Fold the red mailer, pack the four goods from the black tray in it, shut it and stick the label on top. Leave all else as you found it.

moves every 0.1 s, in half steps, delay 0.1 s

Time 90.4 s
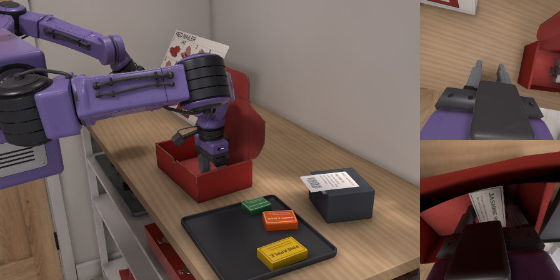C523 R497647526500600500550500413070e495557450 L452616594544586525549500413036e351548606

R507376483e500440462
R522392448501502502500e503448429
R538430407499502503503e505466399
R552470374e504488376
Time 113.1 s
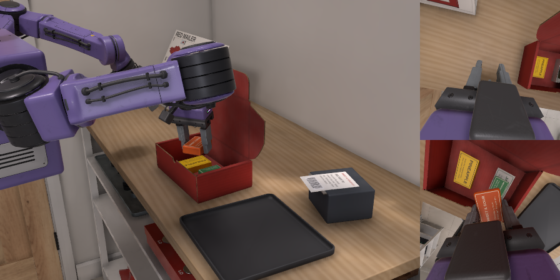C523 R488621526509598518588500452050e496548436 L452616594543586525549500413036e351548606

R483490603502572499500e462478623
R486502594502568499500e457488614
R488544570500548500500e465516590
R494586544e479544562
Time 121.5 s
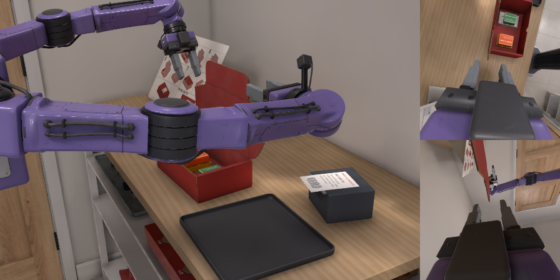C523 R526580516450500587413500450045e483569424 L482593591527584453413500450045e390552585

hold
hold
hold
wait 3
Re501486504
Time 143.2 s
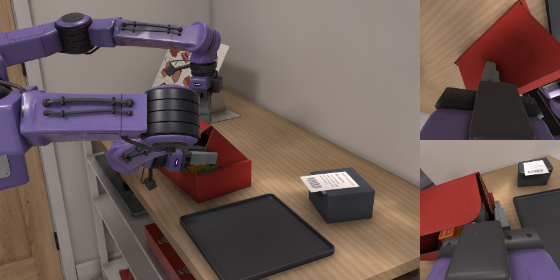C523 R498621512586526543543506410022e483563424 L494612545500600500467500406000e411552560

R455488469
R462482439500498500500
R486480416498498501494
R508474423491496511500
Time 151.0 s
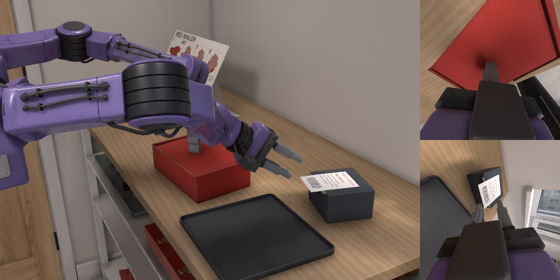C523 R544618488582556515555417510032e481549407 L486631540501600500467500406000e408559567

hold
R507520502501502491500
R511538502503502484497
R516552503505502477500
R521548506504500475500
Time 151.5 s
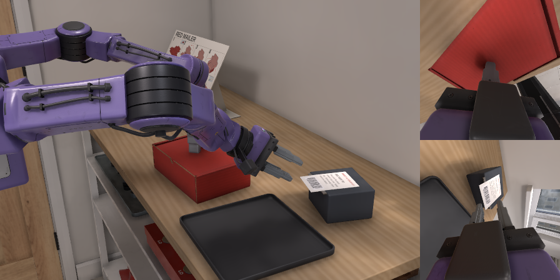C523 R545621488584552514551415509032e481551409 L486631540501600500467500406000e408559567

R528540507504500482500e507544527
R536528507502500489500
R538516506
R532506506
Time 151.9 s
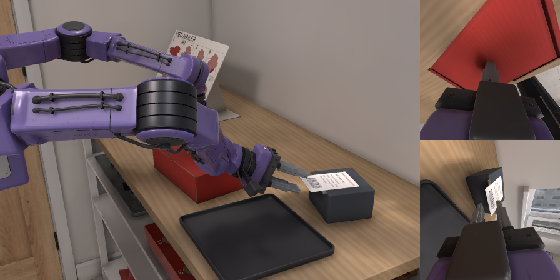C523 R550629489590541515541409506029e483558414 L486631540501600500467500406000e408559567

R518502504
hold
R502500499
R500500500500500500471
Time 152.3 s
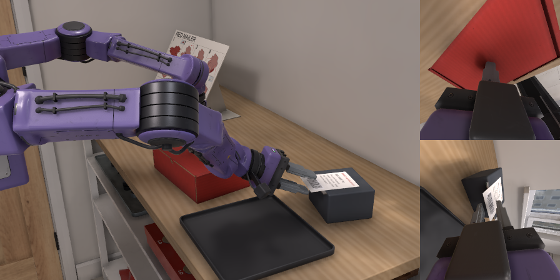C523 R554630489590540515540409506029e483559416 L486631540501600500467500406000e408559567

hold
hold
hold
R499514498
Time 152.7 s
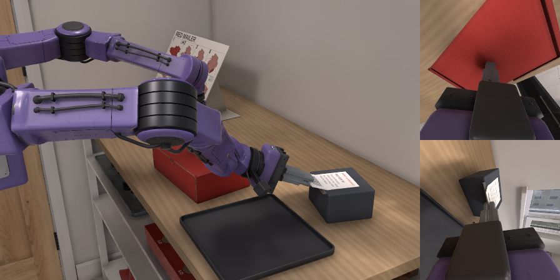C523 R554628489591539515538408506000e483559416 L486631540501600500467500406000e408559567

R490504497
R482490496
R475462496
R477434495
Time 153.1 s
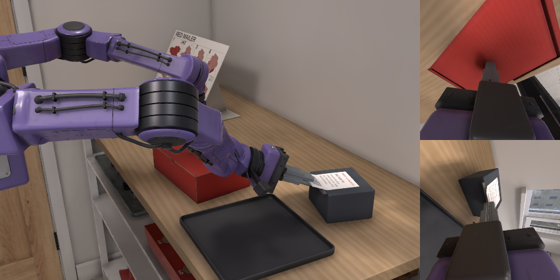C523 R554628489591538515538408506000e483558415 L486631540500600500467500406000e408559567

R489416499
R497420499
R500444500
hold
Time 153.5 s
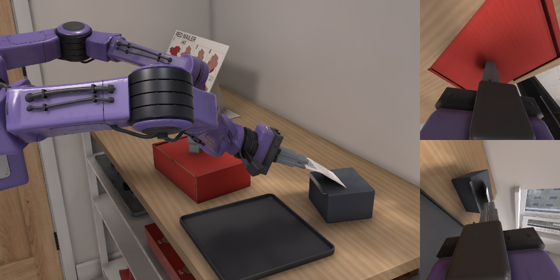C523 R550614489590540515540408506000e481551410 L486631540501600500467500406000e408559567

hold
hold
R474496517500496500500e500502500 L500478500e499496503
R443492537500490500500e501502502 L499452504500498500510
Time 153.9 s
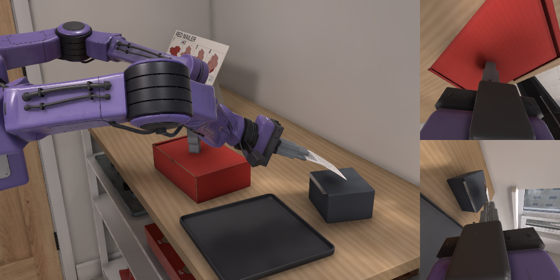C523 R550611489590540515540409506000e481549409 L486631540501600500467500406000e408559567

R406486558500484500500 L494428521500482500509
R383482572500480500500 L485424541500464500517
R368480579498478501500 L480432560500448500500
R365480582498478501500e502488544 L478442571500440500519e467462533
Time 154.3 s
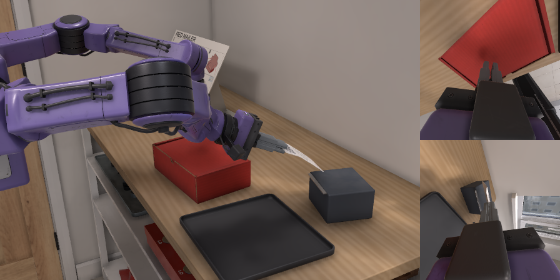C523 R536609497589541523539409509000e481548411 L485620543500600500476500403008e406553569

R367482581498478501500e502490550 L479448575498436501500e466466531
R367482581501478502500e501492559 L479450575498436501503e465468529
R367482581501478502500e498488568 L478448573500436500500e469468526
R367482580501478502500e494490576 L477452569500438500500e469468521
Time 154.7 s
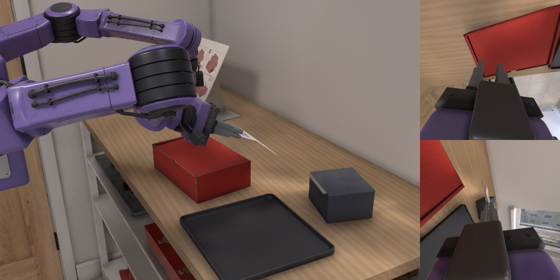C523 R512605512584541534538409516000e481546420 L481610556501600500515500401030e400546575

R374490575498478501500e491494579 L478458560501446502500e474472515
R388500568498480501500e490502575 L483466550501458502500
R427522546500486500500 L491480529500476500500
R464540523 L498492511500490500500
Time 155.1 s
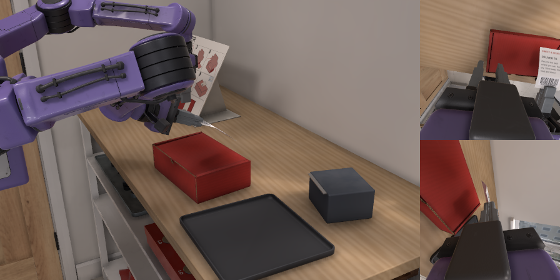C523 R488603526579542545536409521000e480545434 L477602568500600500549500413030e395541579

R491538505 L503498501500498500500
hold
hold
hold
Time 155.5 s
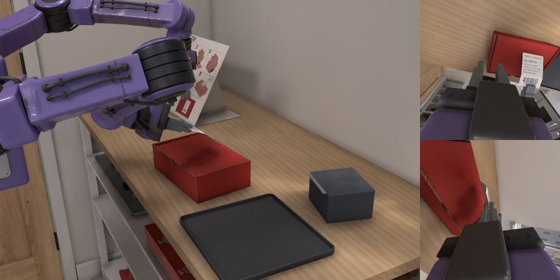C523 R484609530577542548536409522000e480548439 L478601569500600500553500415030e394541579

hold
hold
R508510504
R511520507500502500500
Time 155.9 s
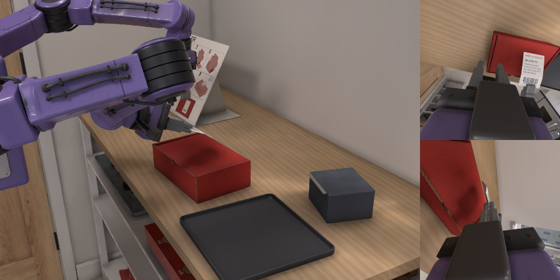C523 R484609530577542548536409522000e480548439 L477601569500600500553500415030e394541579

R511528509
R508528506
R500528500
R492526494 L501500497
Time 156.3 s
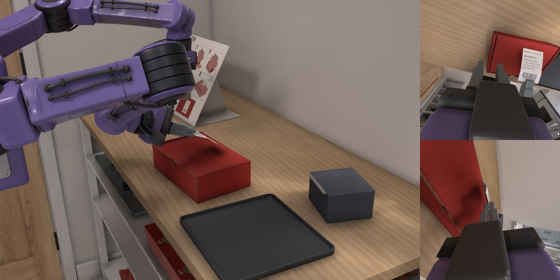C523 R486613531578542547536409522000e480550441 L477601569500600500553500415030e394541579

R487524492 L511506483
R487524492e501520504 L523512469
R489526493501500497500 L531518460
R491528492502500495500 L534520457
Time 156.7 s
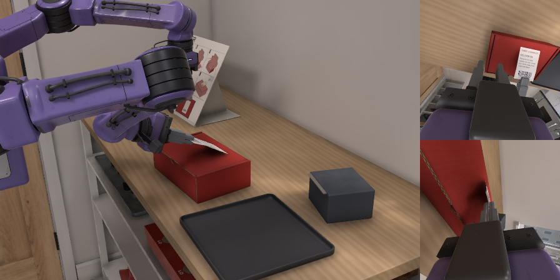C523 R484618530578542547536409522000e480553442 L479602567500600500553500415030e396541577

R492526494504500494500 L536520456
R492524494504500494500 L534518457
R492522496504500494500 L534516457
R492520496504500494500 L534518457
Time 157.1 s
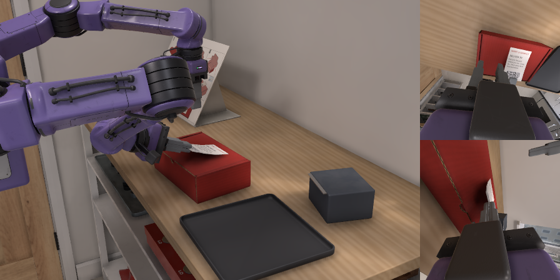C523 R482623529579538548533408520000e479557444 L485606559500600500553500415030e403543570

R495518498502500495500 L534518457
R499514498502500495500 L534518457e533524459
R500508500 L534516457e531524455
R500504500501500497512 L534520457e532528451
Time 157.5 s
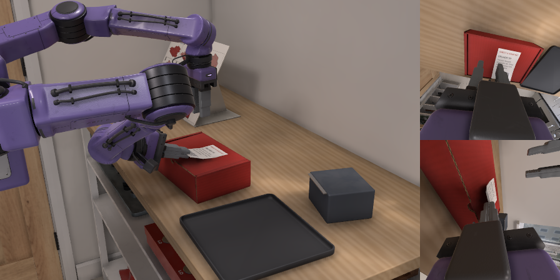C523 R481626528580535549530406518000e479560446 L492609551500600500553500415030e409546563

L533522459e531526447
R497498497 L531526460500502500500e527530444
R476488485 L526534466e520532449
R454482471499500503497 L520542472e519534456
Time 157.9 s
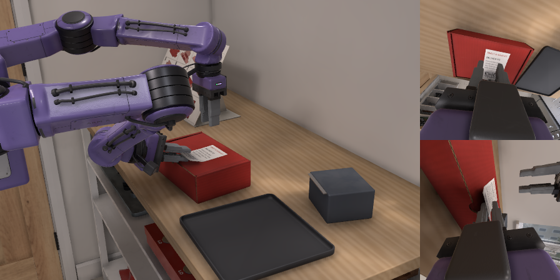C523 R481627528581533549529406517012e479561446 L498613544500600500552500415030e414552553

R439492464498500505500 L514550485e509534471
R442510465496500506491e502528495 L506552492e507534485
R463538479 L501552497
R489560493 L500552500
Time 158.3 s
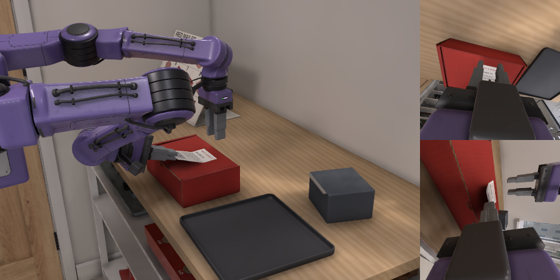C523 R472625523580536549531407518000e479562445 L500621540500600500552500414030e417558546

R511554507 L503540501
R518554509 L503534501
R517554507 L506524504
R517554507 L510516509500500500500
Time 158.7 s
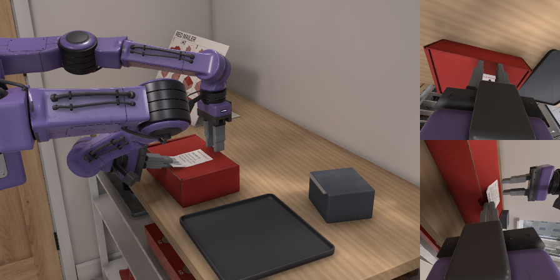C523 R471629522581532550528405516001e478567447 L500628539500600500552500414030e418562545

R511508509499500503500 L512506511499500503500
hold
hold
hold
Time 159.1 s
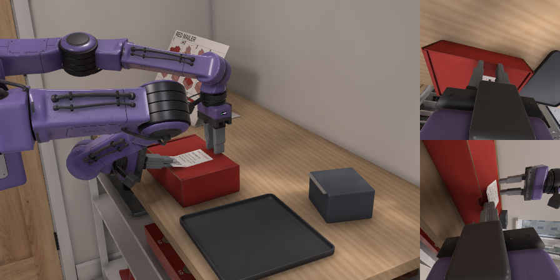C523 R471629523581529550525404514000e478568447 L500630539500600500552500414030e418563544

hold
R502510499
R502508499 L504502501
R502506499
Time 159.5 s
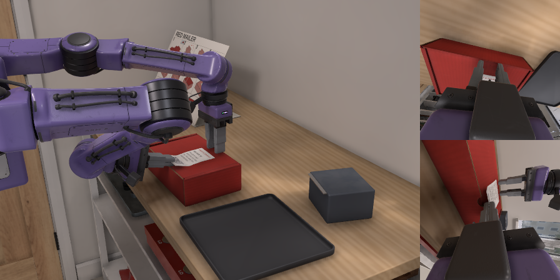C523 R472629523581529551525404514000e478567447 L500629539500600500552500414030e418563544

R502504499
R502502499
R502500499
L496498501
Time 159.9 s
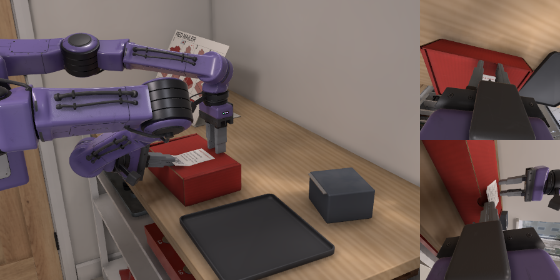C523 R472629523581530550527405515000e478567447 L501630539499600500552500414030e418563544

R502498499496500501500 L482486508
R504496499494500502500 L463474517499502498500
R502494499494500502500 L441478526499504498500
R502494499494500502500 L422490533
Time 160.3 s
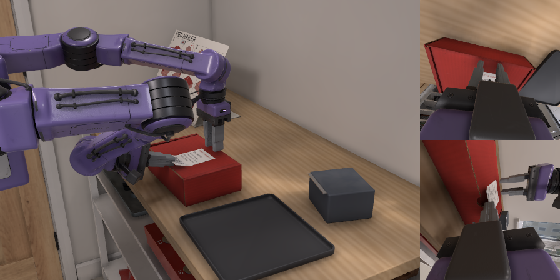C523 R472628523580532550528405516000e479565447 L498628541500600500552500414030e416559551

R500496500 L412500539500504500500
L412502539e436466590
L421508534499504503500e441482573
L433514527499504503500e452496557
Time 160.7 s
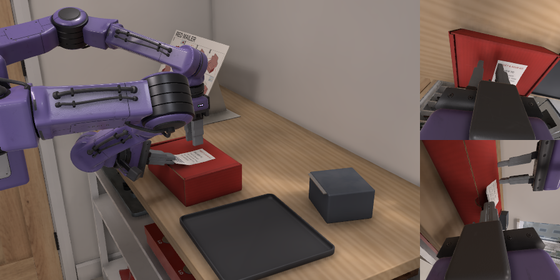C523 R472627523580534550529406518000e479564446 L484626547501600500549500413030e405549569

R500500500 L457526517e471506533
L480530509e490512514
L496524501e500506500
Le501502497
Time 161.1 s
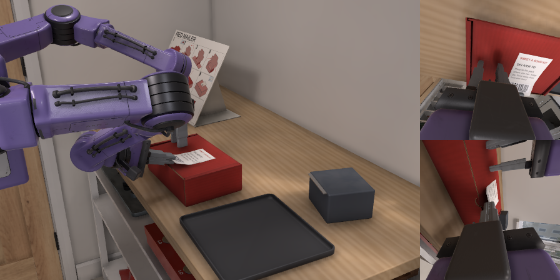C523 R472627523580534549529406518000e479564446 L475630551500600500548499412030e399550577

L500506500500500500500
hold
L501506497
hold
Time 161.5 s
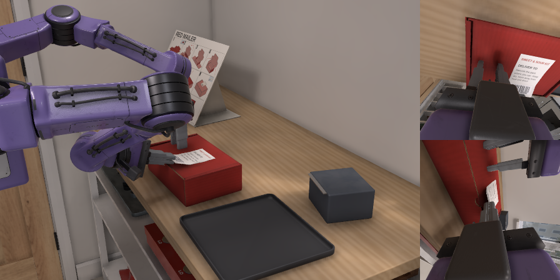C523 R472627523580534549529406518000e479564446 L475631551501600500548500412030e399549577

R503496501498500501500
R504492501499500503500
R505488502497500503500
R505488502
R506488504497502503500
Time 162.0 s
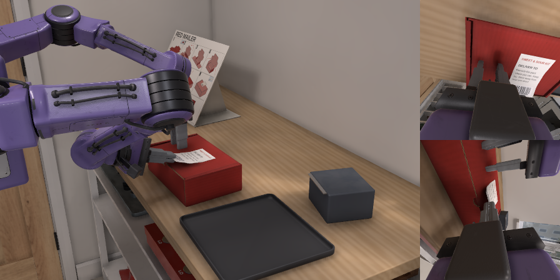C523 R473626523580535549530406519000e479562446 L475631551501600500548500412030e399549577

R507490502
R507490502499500504500
R507490502499500504500
R505488502e502492493
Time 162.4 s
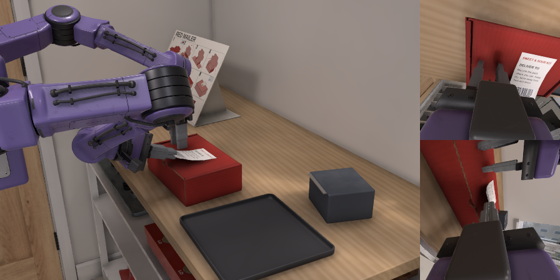C523 R473624524579537548531407520000e479560445 L475631551501600500548500412030e399549577

R505488502497500503500e502492493
R505488502e503496490
R507488502e501490496
R505490502499500503500e499490498 L500506500
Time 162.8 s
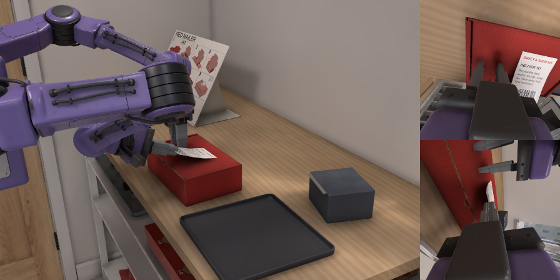C523 R474622524578539548533408521000e480558443 L475631551501600500548500412030e399549577

R506488504e501490496
R506488504499500503500
R505488502
R505488502
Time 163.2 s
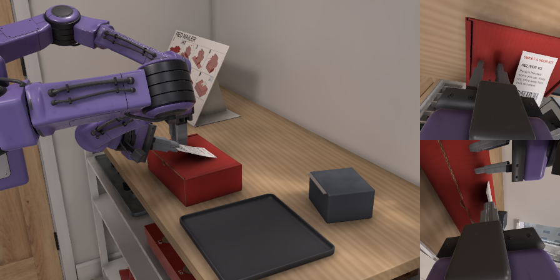C523 R475620525578541548534409522000e480557443 L475631551501600500548500412030e399550577

R505488502
R506488504
R506488504499500503500
R505488502
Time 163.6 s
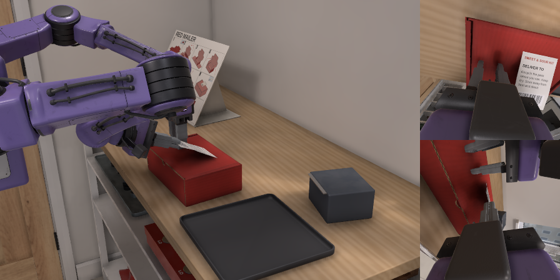C523 R476617525578541548535409522000e480555442 L475631551501600500548500412030e399550577

R505488502
R505488502
R506488504
R505488502
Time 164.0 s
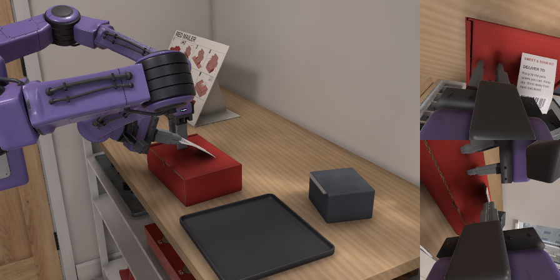C523 R477615526577542547536409523000e480553441 L475631551501600500548500412030e399550577

R505488502498500501500
R505488502
R505488502
R505488502
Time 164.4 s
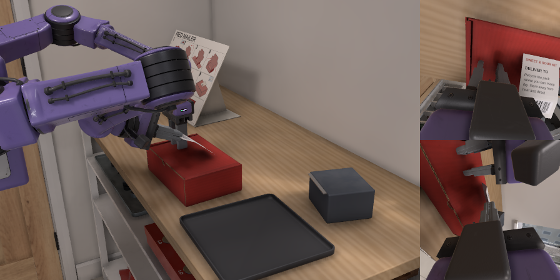C523 R477613526577543547536410523000e480551440 L475631551501600500548500412030e399550577

R506488504501500502500
R506488504
R506488504
R505490502
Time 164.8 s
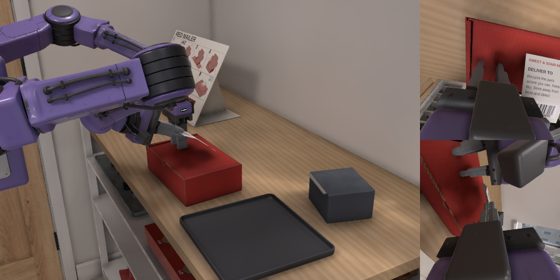C523 R478610527577543547537410523000e480550439 L475631551501600500548500412030e399550577

R503496501498500501500
hold
hold
hold
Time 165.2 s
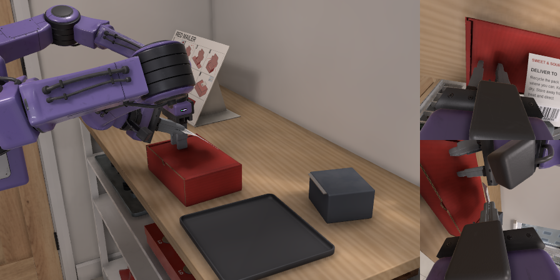C523 R479609527577544547537410524000e480549439 L475631551501600500548500412030e399550577

hold
hold
R502502499
hold
hold
R500500500
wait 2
R505510502 L500488500
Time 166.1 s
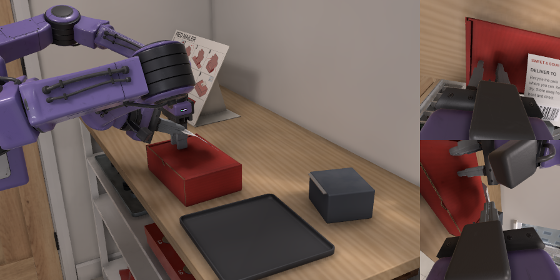C523 R479609527577544547537410524000e480549439 L475631551501600500548500412030e399550577

R508520506 L502470499
R508526506 L511456502
R503526503e502520506 L520458504
R497526499 L532464508
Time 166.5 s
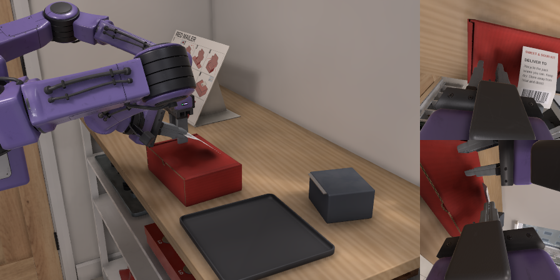C523 R480613528577544547537410524000e480550440 L476626551500600500548500412030e398547577

R494528494 L539474508
R489528493 L546480503
R487528492 L546484497e531518468
R487528494501500497500 L541488484
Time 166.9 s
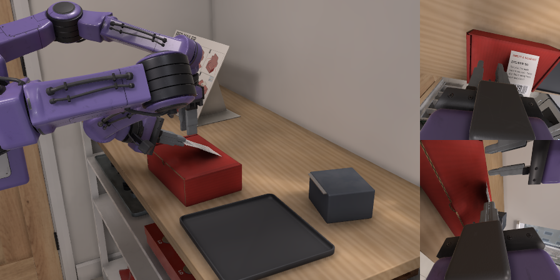C523 R479618527577544547537410524000e480554441 L483621552500600499548500412030e402547572

R489526493502500495500 L535492471
R490526495504500494500 L531496460
R490524495506500494500 L527498457
R492522496504500494500 L525500456
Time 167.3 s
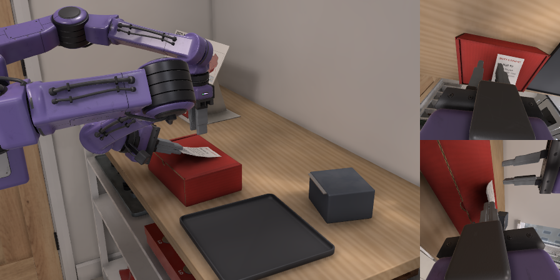C523 R477622526578541547534409522000e480557443 L489619547500600500548500412030e408549565

R494518496502500495500 L525502456
R497514499502500495500 L523508456
R499512498502500495500 L522516461
L516528471
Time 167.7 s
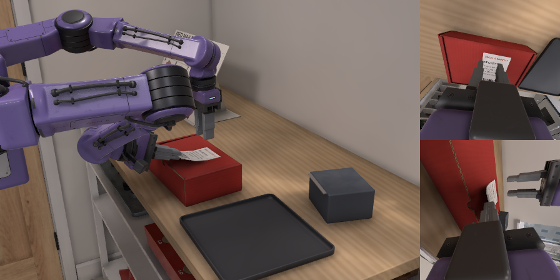C523 R476626525579537548531407520000e479561445 L494620539500600500548500412030e412551558

L511538482
L504544492e504530494
L501542497
L500536500
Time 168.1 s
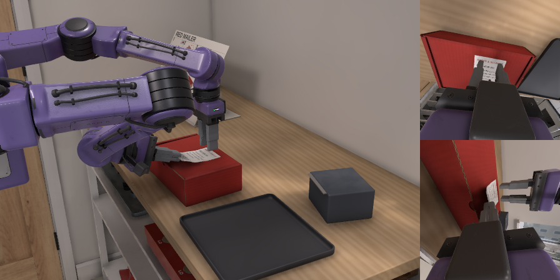C523 R476626525580536549530407519000e479562446 L495627536500600500548500412030e415555553

R498500501500500500512 L500526500
L498516501
hold
hold
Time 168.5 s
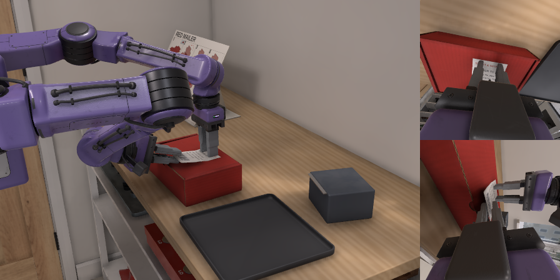C523 R476626525580536549530407519012e479562446 L495630536501600500548500412029e415558553

hold
hold
R478488486e502510493
R457482473500502500500e503520490
R442492465499506503500e499536498
